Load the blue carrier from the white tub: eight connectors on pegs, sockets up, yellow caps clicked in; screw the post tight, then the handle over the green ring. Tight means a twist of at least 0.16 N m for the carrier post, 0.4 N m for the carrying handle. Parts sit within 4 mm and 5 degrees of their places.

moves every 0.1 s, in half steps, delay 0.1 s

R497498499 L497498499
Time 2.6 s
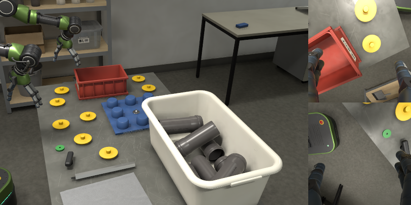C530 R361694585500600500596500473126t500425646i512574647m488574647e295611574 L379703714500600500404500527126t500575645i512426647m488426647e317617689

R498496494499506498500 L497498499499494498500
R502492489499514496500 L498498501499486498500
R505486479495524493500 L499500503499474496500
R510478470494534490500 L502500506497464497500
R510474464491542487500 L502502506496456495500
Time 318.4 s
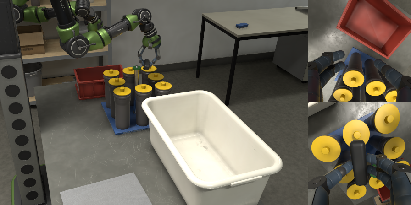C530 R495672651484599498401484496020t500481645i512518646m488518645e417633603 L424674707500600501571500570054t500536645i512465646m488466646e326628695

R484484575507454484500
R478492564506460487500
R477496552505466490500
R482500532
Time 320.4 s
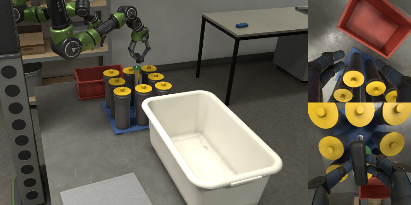C530 R483671664498600500408498462020t500481645i512518646m488518645e408634598 L424674707500600501571500570054t500536645i512465646m488466646e326628695

R492522495
R497520497
R497518499
hold
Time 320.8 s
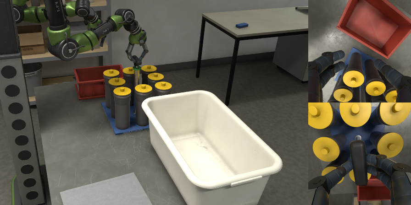C530 R482674663498600500408498462020t500481645i512518646m488518645e406635597 L424674707500600501571500570054t500536645i512465646m488466646e326628695

hold
Ri500481493
hold
hold
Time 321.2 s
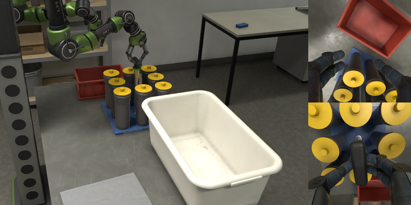C530 R482675663498600500408498462020t500481645i512518646m488518645e406635597 L424674707500600501571500570054t500536645i512465646m488466646e326628695

R497498499500520500500
R497498499500542500500
R497496499500560500500
R497496499500568500500
R497496499500570500500
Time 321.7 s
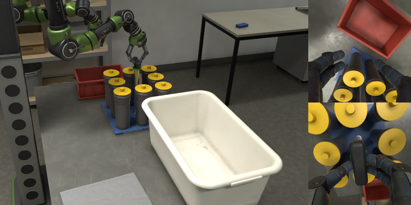C530 R482675663498600501403498478020t500481645i512518646m488518645e407635598 L424674707500600501571500570054t500536645i512465646m488466646e326628695

R497494499500570500500
R497494499500570500500
R497492499500566500500
R498492501500548500500
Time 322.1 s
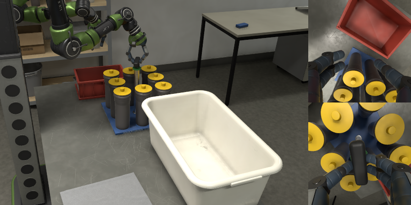C530 R482675663498600502402498521020t500481645i512518646m488518645e410634602 L424674707500600501571500570054t500536645i512465646m488466646e326628695

R498492501500528500500
hold
hold
hold
